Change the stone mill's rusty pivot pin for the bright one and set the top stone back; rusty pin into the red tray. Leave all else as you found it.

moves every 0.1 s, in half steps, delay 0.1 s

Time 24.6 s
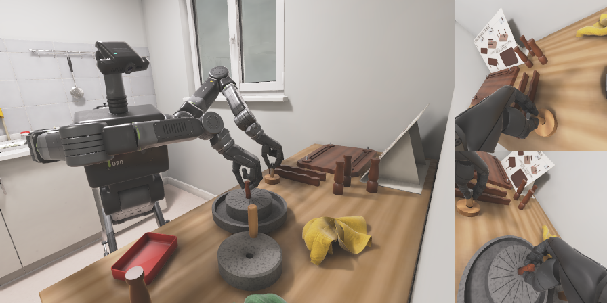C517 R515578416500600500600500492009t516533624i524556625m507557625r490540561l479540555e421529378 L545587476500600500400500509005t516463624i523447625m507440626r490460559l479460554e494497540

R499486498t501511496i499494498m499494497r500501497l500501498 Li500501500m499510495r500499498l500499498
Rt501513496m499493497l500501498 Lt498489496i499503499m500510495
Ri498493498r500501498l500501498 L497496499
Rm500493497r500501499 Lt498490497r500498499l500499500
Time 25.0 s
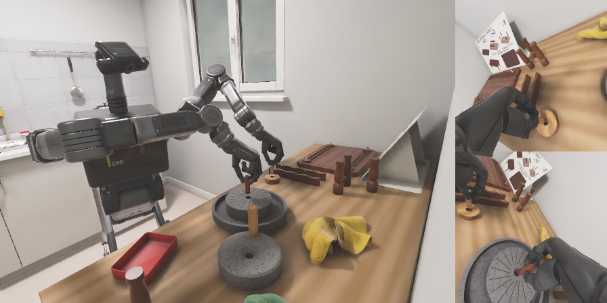C517 R515575416500600500600500492008t516534624i524556625m506557625r490541558l478541553e421528378 L545584476500600500400500509002t517462624i523450624m506439626r490459557l478459551e492495540

Rr500501499l500501499
hold
R484496491504502499500 L494492490
R460492475509506496500r499501499 L485480474502498499500
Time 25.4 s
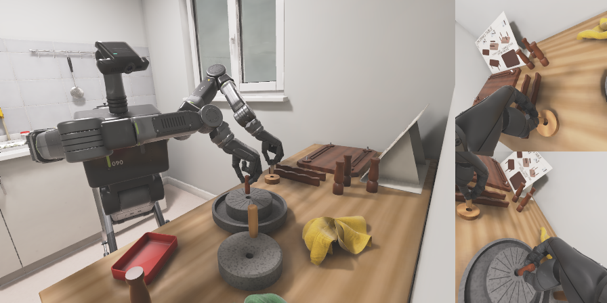C517 R515575416500600500600500492008t516534624i524556626m506557625r490542556l478542551e421528378 L545584476500600500400500509002t517462624i522451624m506440625r490457556l478458551e492495540

R434488453517512493500 L473468453502496499500
R414488439522516491500 L464458435502496499500
R403488433527518492500 L459456422502496499500
R401490433527518492500 L457462418502494499500
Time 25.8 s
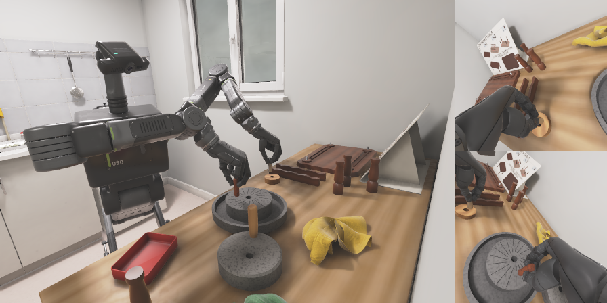C517 R503573408505599510599497484008t516534624i524556626m506557625r490542556l478542551e408529365 L541578467500600501400500507002t517462624i522451623m506440625r490457556l478458551e497494537

R403492433525518492500 L457472416502494499500
R403496433525518492500 L456482414502494499500e569502413
R401500433527520492500 L455488412502494499500e555484393
R398506432526520490500 L454494410502494499500t497489496e534464377
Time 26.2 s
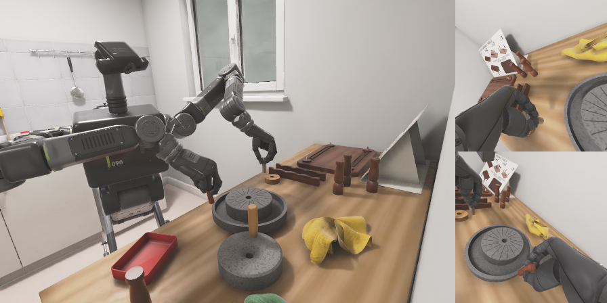C517 R484572394514595527595495470008t516534624i524556626m506557625r489542556l478542551e384535351 L533573450501600503400501502002t517462624i522451623m506440625r490457556l478458551e511496523

R401514433526518490500 L452498411502496499500e512452371
R404524436527518492500 L452504411500496500500e508466372
R405534438525518492500 L453508413500496500500e519496379
R410542441524518491500 L457510416500496500500e527522387
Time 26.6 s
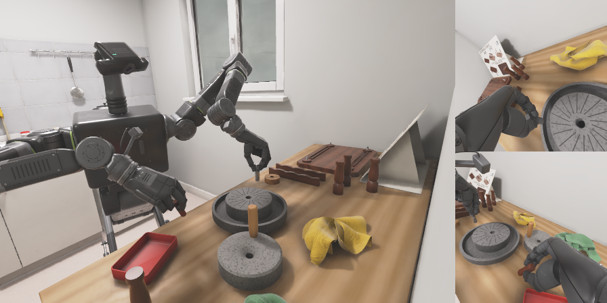C517 R464575381525587542590495456008t516534624i524556626m506557625r489542556l478542551e355544346 L523573431501600505400501498002t516462624i522451623m506439625r490457556l478458551e515487496

R422540449522516491500 L462510429500496500500e523530405
R440534461517512495500t500513496r500501500 L471510447e515528430
R461520477511508496500 L481504467e511524457
R481510490 L492500486500500500500e510518481
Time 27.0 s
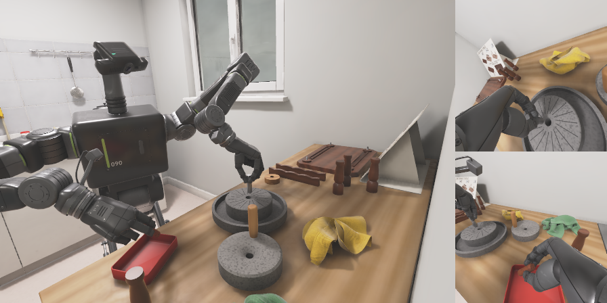C517 R448583370535578551584498446008t516534624i524556626m506557625r490543556l478542551e332551351 L516576416501600506400501495002t516463624i522451623m506439625r490457556l478458551e520492476

Le509512495
R500498500 L501498502
L500498500498500501500
L498498501
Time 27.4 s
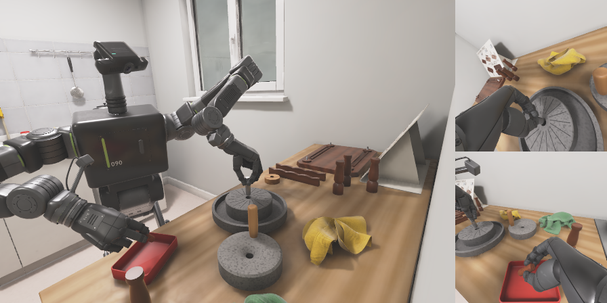C517 R446585368537577553583498444008t515534624i524556626m506557625r490543556l478542551e329552352 L515576414501600506400501495002t516462624i522451623m506439625r490457556l478458551e521495473

hold
hold
hold
L500498504
R501496504
